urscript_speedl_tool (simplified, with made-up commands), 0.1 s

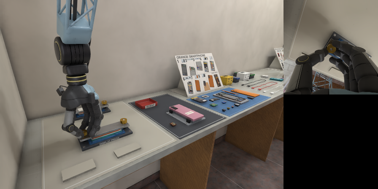R -209 302 469, 0 100 -1, 48 1 88, 16, tips 0 -19 174, 30 12 176, 0 20 178, -30 6 174. Base. Camera 358, 0 33 94, 100 1 0

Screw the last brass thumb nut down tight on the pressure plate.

speedl(in_tool([0.000, -0.022, 0.001, -0.02, 0.04, 1.87]), a=5)
rq_move(253)
set_thumb([0.000, 0.000, 0.000])
set_index([0.000, 0.000, 0.000])
set_middle([0.000, 0.000, 0.000])
set_ring([0.000, 0.000, 0.000])
set_base([0.000, 0.000, 0.00])
